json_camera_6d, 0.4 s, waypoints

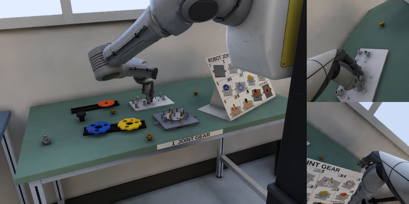R 509 -347 1230, 5 93 37, -35 -33 88, 104, tips 9 -10 133, 25 112 135, 7 113 135, -11 113 131. L -23 -12 1331, 5 93 37, -29 37 -88, 7, tips 16 -37 135, 26 -60 136, 7 -60 136, -11 -43 71. Base. Camera 514, -5 -93 -37
{"right": {"position": [0.509, -0.347, 1.230], "rotation": [-0.937, 0.174, -0.304, -0.347, -0.330, 0.878], "gripper": 0.104, "thumb": [0.009, -0.010, 0.133], "index": [0.025, 0.112, 0.135], "middle": [0.007, 0.113, 0.135], "ring": [-0.011, 0.113, 0.131]}, "left": {"position": [-0.023, -0.012, 1.331], "rotation": [0.955, 0.069, -0.288, -0.293, 0.371, -0.881], "gripper": 0.007, "thumb": [0.016, -0.037, 0.135], "index": [0.026, -0.060, 0.136], "middle": [0.007, -0.060, 0.136], "ring": [-0.011, -0.043, 0.071]}, "base": [0.000, 0.000, 0.000]}

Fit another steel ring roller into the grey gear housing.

{"right": {"position": [0.509, -0.347, 1.230], "rotation": [-0.937, 0.174, -0.304, -0.347, -0.330, 0.878], "gripper": 0.104, "thumb": [0.009, -0.010, 0.133], "index": [0.025, 0.112, 0.135], "middle": [0.007, 0.113, 0.135], "ring": [-0.011, 0.113, 0.131]}, "left": {"position": [-0.022, -0.037, 1.317], "rotation": [0.955, 0.069, -0.288, -0.293, 0.370, -0.882], "gripper": 0.000, "thumb": [0.017, -0.052, 0.130], "index": [0.024, -0.053, 0.133], "middle": [0.006, -0.055, 0.133], "ring": [-0.011, -0.043, 0.067]}, "base": [0.000, 0.000, 0.000]}
